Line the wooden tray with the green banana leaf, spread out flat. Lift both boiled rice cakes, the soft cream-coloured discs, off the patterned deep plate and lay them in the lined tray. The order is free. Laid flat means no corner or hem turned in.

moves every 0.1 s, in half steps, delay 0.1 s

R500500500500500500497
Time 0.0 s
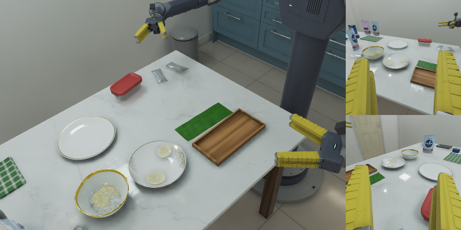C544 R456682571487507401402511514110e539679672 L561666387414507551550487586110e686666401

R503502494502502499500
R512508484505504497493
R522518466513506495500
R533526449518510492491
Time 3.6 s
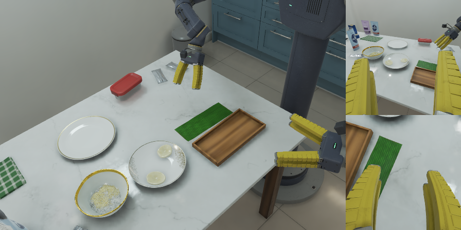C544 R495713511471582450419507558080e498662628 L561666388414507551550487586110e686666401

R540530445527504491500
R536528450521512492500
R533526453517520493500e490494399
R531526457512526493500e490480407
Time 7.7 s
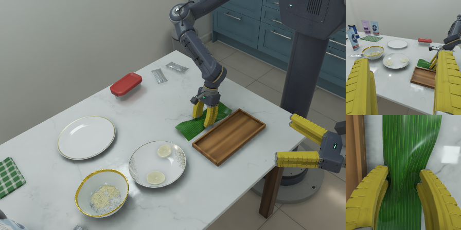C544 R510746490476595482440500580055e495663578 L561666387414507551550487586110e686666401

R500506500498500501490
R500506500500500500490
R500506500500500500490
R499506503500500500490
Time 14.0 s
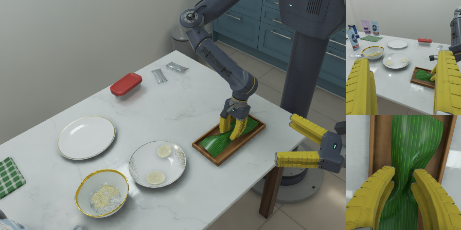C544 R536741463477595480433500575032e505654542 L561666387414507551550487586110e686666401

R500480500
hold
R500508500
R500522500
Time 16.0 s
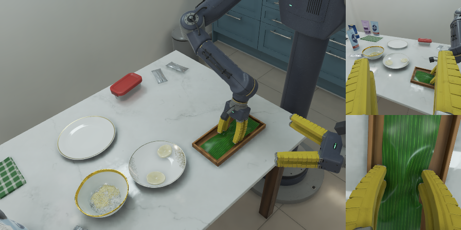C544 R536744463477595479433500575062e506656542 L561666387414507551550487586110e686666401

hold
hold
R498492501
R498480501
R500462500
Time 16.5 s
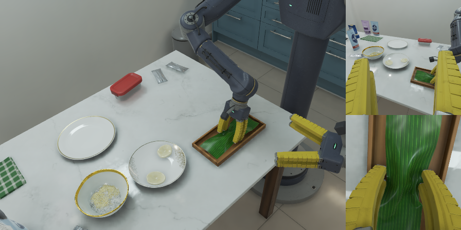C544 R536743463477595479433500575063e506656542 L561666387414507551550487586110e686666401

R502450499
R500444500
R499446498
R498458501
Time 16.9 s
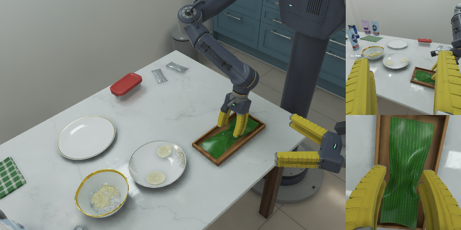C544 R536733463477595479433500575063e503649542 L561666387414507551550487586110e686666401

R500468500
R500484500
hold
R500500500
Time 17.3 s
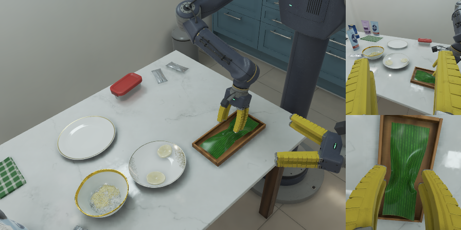C544 R536727463477595479433500575063e502645542 L561666387414507551550487586110e686666401

hold
R500500500502500499467
R501506502502502496500
R503512505505502493500
R506520510508502491500
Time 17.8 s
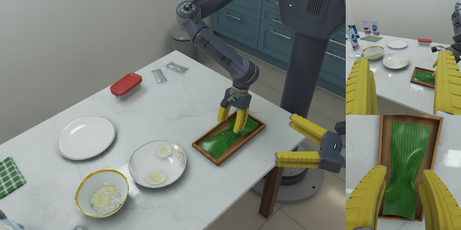C544 R537728463478596481434500575063e502645542 L561666387414507551550487586110e686666401

R509524511510500490500
R511528512511500487500
R510528513511502487500
R509528511511502487500
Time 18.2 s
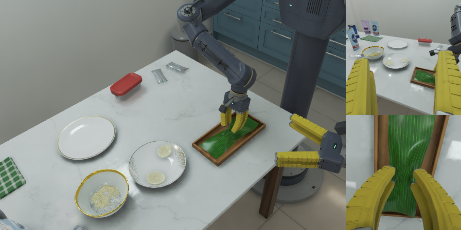C544 R538733465486598488434500575031e503648542 L561666387414507551550487586110e686666401

R508530509510502490500
R506530506
R501530502501500497500
R500532500
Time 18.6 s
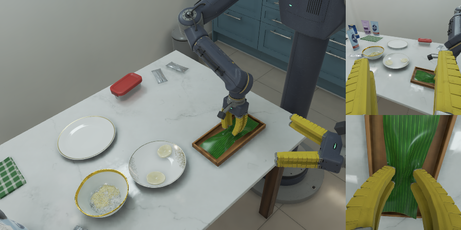C544 R540739467492599493435500576031e504652542 L561666387414507551550487586110e686666401

R500530500
R500524500
R500518500500500500515
R500512500
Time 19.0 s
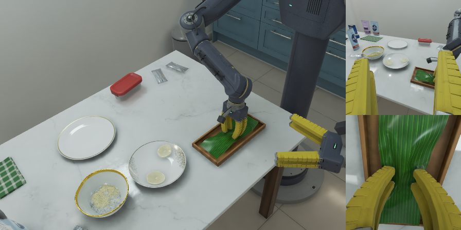C544 R539744467493599493435500576031e506657543 L561666387414507551550487586110e686666401

R499504498500500500532
hold
hold
R497504499
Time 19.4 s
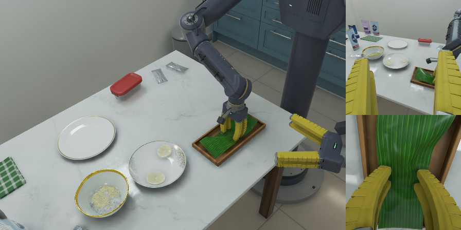C544 R539745466493600493435500576051e506657542 L561666387414507551550487586110e686666401

hold
R497504499
R497506499
hold
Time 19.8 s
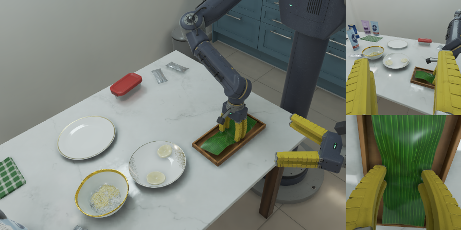C544 R539745466493600493435500576062e506657542 L561666387414507551550487586110e686666401

R498504501
R498496501
R498486501
R499470498498500504500
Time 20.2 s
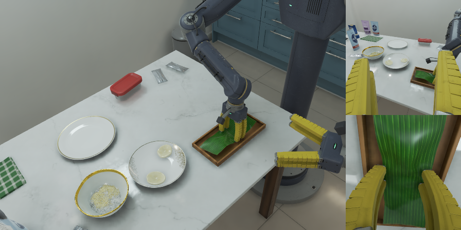C544 R539744466493600493435500576064e506657542 L561666387414507551550487586110e686666401

R499454498495500507500
R499438498489500513500
R497432499486500515500
R497442499487500514500
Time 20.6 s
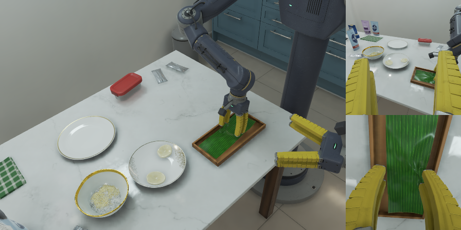C544 R539734466486598488435500576065e504651543 L561666387414507551550487586110e686666401

R497458499491500512500e493462495
R500478500
hold
R500500500500500500500
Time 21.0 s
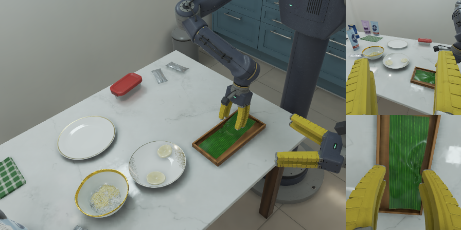C544 R538726466479596482435500576065e501644542 L561666387414507551550487586110e686666401

hold
R503502501500500500475
R508506509503498498500
R515514519504498495500
R525522532507496492500
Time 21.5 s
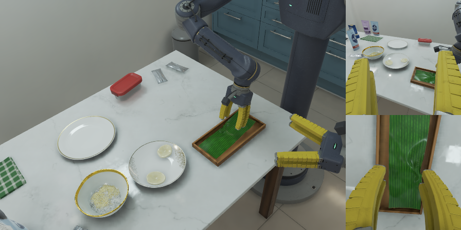C544 R539727467480597483435500576065e502644542 L561666387414507551550487586110e686666401

R533528541508496491500
R535530545510494490500
R537532544510494490500
R534532543508494491500
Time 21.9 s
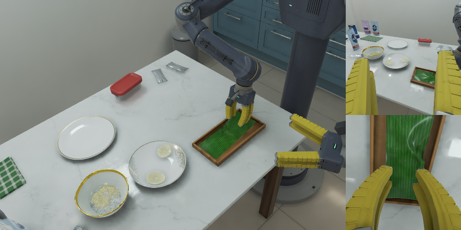C544 R546733475487599488432500573041e501648545 L561666387414507551550487586110e686666401

R531532538507496492500
R519530526506498494500
R509530511
R504528502502498499500
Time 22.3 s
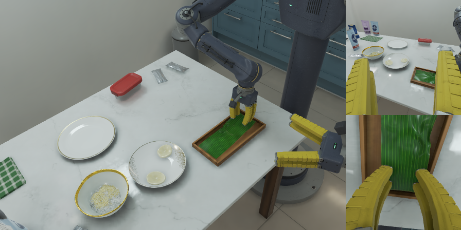C544 R551739482492599493430500572041e501653548 L561666387414507551550487586110e686666401

R501528502
R500522500
R499516498
R502508496500502500500
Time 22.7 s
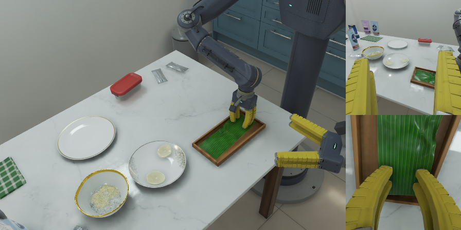C544 R551744482493599493430500571041e503657548 L561666387414507551550487586110e686666401

R502504496500504500500
R506504494500508500500
R508504493500508500500
R508504491500508500500
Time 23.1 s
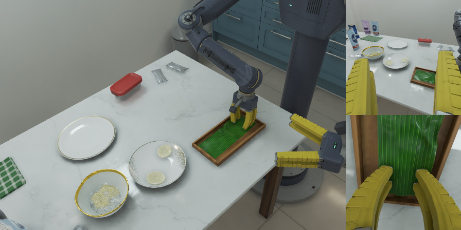C544 R552745481492599493432500574041e503658547 L561666388414507551550487586110e686666401

R508504491500508500500
R507504492500508500500
R504502495
R502496499
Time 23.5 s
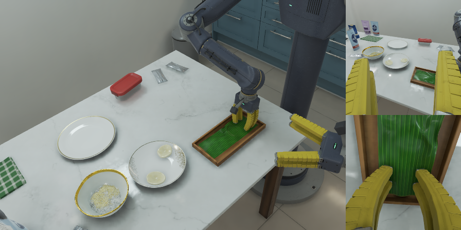C544 R554745479492600494436500577040e505659545 L561666387414507551550487586110e686666401

R500490500
R495476496498500501500
R490466490497498502500
R480460481494496506500
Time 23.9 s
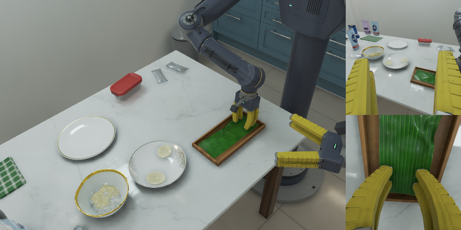C544 R553741479492599493436500577041e504657545 L561666387414507551550487586110e686666401

R482474485
hold
hold
hold
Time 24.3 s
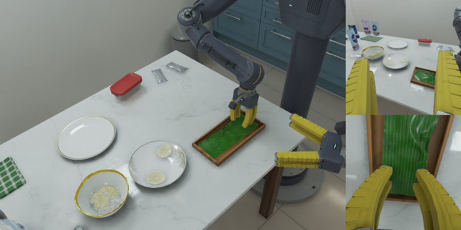C544 R550737476490599491435500576041e503653544 L561666387414507551550487586110e686666401

R475474477493494508500
R450450457486488515500
R442440451484488516500
R452452461488490511500
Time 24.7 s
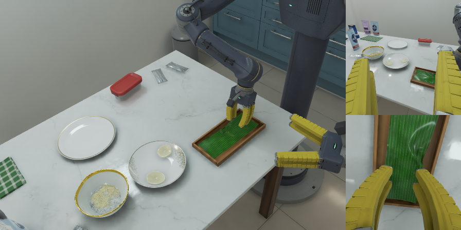C544 R544731471484597484431500572041e502648544 L561666387414507551550487586110e686666401

R465464467492492509500
R475476477493494508500
R488488491
R496496498498500501500
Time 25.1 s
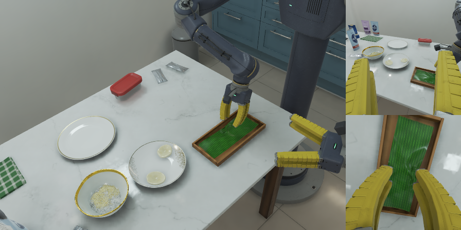C544 R537724465479595478427500569041e500642544 L561666387414507551550487586110e686666401

R500500500
hold
R497500499500500500495
R488500495498498501500
R475500489497496502491
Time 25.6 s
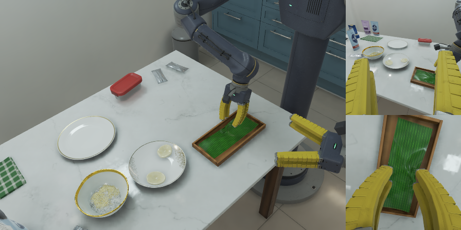C544 R537724465479595478427500569041e500642544 L561666387414507551550487586110e686666401

R451500480493492504500
R431500473491490505487
R413502465490486506500
R403502459488484507494
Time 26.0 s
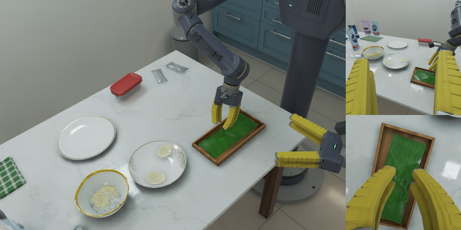C544 R526724460478593472424501564029e498642547 L561666387414507551550487586110e686666401

R394502457486482508500
R394500457484482509495e489506525
R394500457484482509500
R394500457484482509494
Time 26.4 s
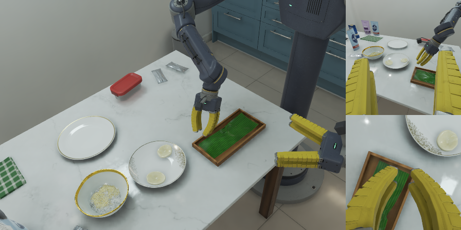C544 R505724452477589461416502554022e496643553 L561666387414507551550487586110e686666401

R394502457486484508500
R393502455484484509494
R396502456484482509500
R395502459484482509500
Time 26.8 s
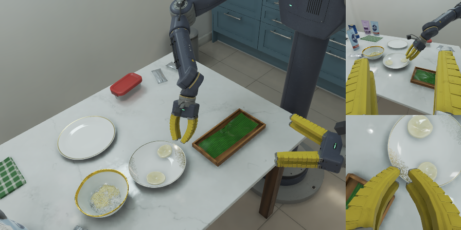C544 R483725443477584450410502544013e496647554 L561666387414507551550487586110e686666401

R406500462486486508500
R422500464488488507500
R443500473491490505500
R462500483493494504500
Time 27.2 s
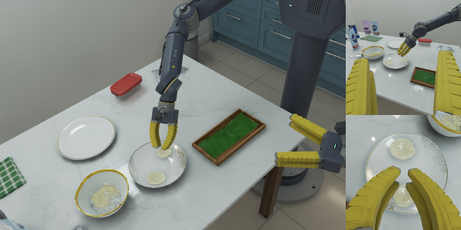C544 R465724436479578441406501534013e500651550 L561666387414507551550487586110e686666401

R482502492
R494500497
hold
hold
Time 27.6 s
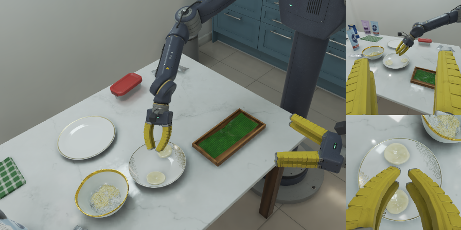C544 R461725434479577439405500532013e501653548 L561666387414507551550487586110e686666401

hold
hold
R499512494
R497528488
R496546481
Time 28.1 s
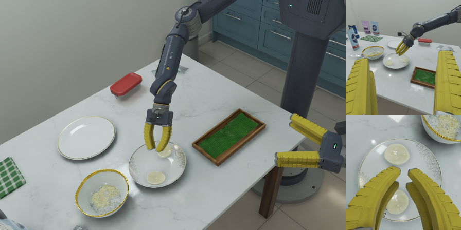C544 R461725434479576439405500532013e502653547 L561666388414507551550487586110e686666401

R493554481
R494556482
R494550485501500502500
R496540493
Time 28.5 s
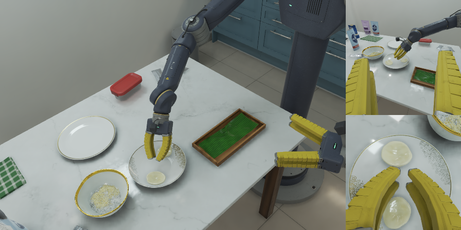C544 R460735430480577439405501532013e510661538 L561666387414507551550487586110e686666401

R499532498
R498524501
R500518500
R500510504
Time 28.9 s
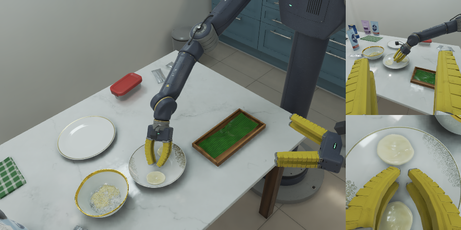C544 R460742429480577439405500532013e518665531 L561666388414507551550487586110e686666401

R499504514
R500504528
R501504541
R504504551
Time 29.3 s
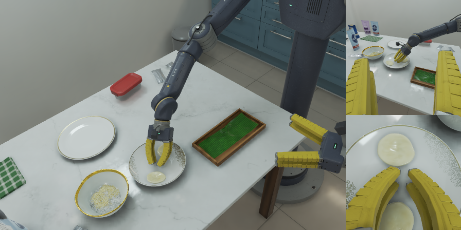C544 R460743431479577439405500532013e514665535 L561666387414507551550487586110e686666401

R505504557
R505504562
R505504562
R505504564
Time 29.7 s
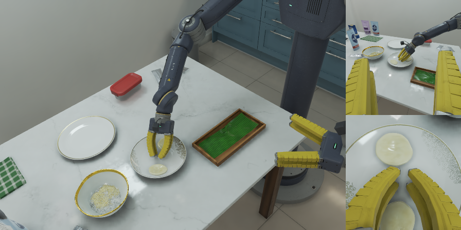C544 R461743442479576439405500532013e504664551 L561666387414507551550487586110e686666401

R505504564e467488567
R506504563
R505504562
R504504563
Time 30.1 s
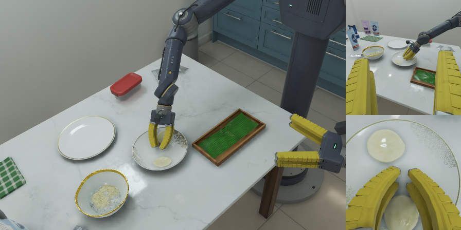C544 R462743454479576439405500533013e498662565 L561666387414507551550487586110e686666401

R505504564
R505504564
R505504562
R504504555
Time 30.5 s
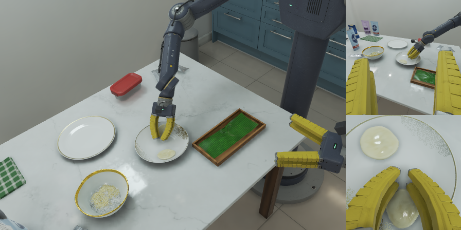C544 R462743465479576439405500532013e494661577 L561666387414507551550487586110e686666401

R505504548
R505504536
R503502526
R503494512
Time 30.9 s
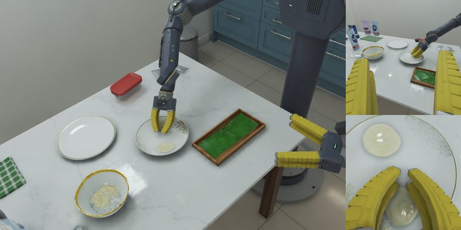C544 R463743475479576439405500532013e493661587 L561666387414507551550487586110e686666401

R500482504502500499513
R499464498502498499500
R500452493503496498537e485458495
R502456483508490498500e485448474
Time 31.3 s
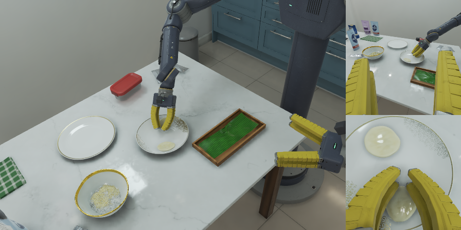C544 R463739476479577440405500532013e492658589 L561666387414507551550487586110e686666401

R499464470515486498540
R499474459521480497540
R500478456525476495540
R500482456525476495500
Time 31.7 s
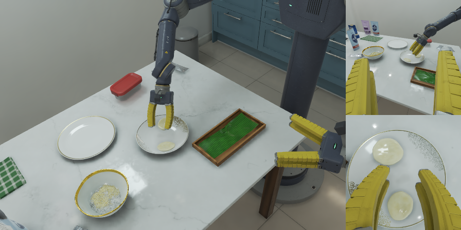C544 R463732471486583445403499523059e489648580 L561666387414507551550487586110e686666401

R499484459523478496500
R500486468517482497500
R501492478512488497500
R501496490506494499500
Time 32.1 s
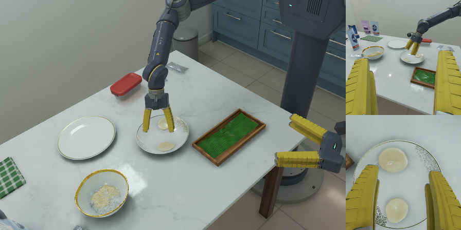C544 R463728463496590457400500507086e492644564 L561666387414507551550487586110e686666401

hold
R498500501
hold
R500502500500500500503
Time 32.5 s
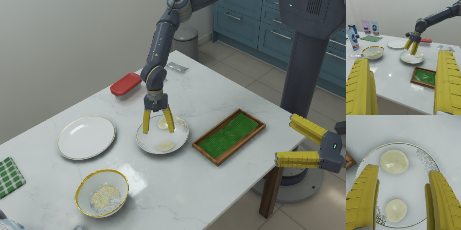C544 R463728461498591459400500505086e493643561 L561666387414507551550487586110e686666401

R504508495500494500500
R511516487502486499500
R517528477503478501500
R520534470503472501500
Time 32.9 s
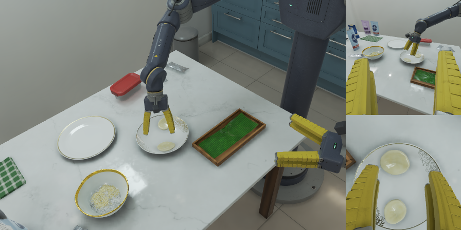C544 R464729460500592460400500500086e494645559 L561666387414507551550487586110e686666401

R521538472503470501500
R520536475503472501500
R515536482503480501500
R508534491503490501500
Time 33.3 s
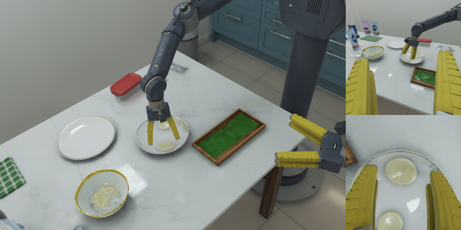C544 R468737455508592463402500480090e500651549 L561666387414507551550487586110e686666401

R501528497
R500520500
hold
hold
